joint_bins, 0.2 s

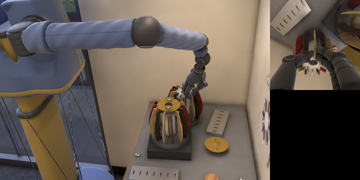R joints 96 13 -118 81 -56 27 -52, 800 65 217, -22 23 -95, -83 -55 5, 0, tips 0 -12 176, 15 10 178, -15 10 178. Torso joints 889. Base. Camera 779 -1311 1071, -19 84 -51, 98 16 -10

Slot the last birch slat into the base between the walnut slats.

128 128 128 128 128 128 128 4 128 124 129 128 132 129 128 132 129 128 128 128 128
